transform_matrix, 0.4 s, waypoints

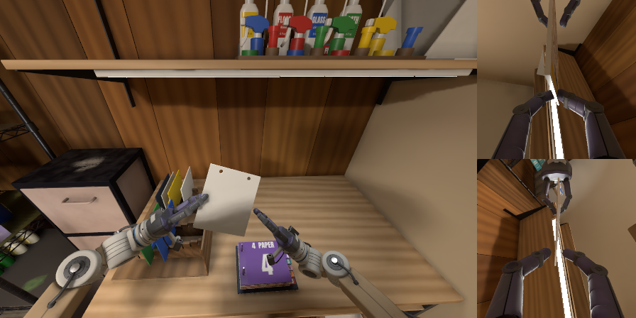R 403 -74 1123, 24 69 68, -86 -17 48, 18, tips 0 -17 146, 0 17 147. L 412 81 1191, 33 -86 39, 88 13 -46, 0, tips 0 7 145, 0 -7 146. Base. Head -2 32. Camera 105 -3 1502, 85 -3 -53, -3 -100 0
right matrix: -0.445 -0.863 0.239 0.403 0.702 -0.170 0.692 -0.074 -0.557 0.476 0.681 1.123; gripper: 0.018; thumb: 0.000 -0.017 0.146; index: 0.000 0.017 0.147
left matrix: -0.349 0.876 0.333 0.412 -0.498 0.128 -0.858 0.081 -0.794 -0.465 0.392 1.191; gripper: 0.000; thumb: 0.000 0.007 0.145; index: 0.000 -0.007 0.146
base: 0.000 0.000 0.000
head: -0.033 0.559

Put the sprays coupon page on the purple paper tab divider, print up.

right matrix: -0.440 -0.867 0.234 0.410 0.701 -0.169 0.693 -0.051 -0.561 0.469 0.682 1.145; gripper: 0.004; thumb: 0.000 -0.010 0.146; index: 0.000 0.010 0.147
left matrix: -0.349 0.874 0.338 0.412 -0.497 0.133 -0.857 0.081 -0.795 -0.467 0.388 1.191; thumb: 0.000 -0.019 0.129; index: 0.000 0.032 0.117
head: -0.032 0.560
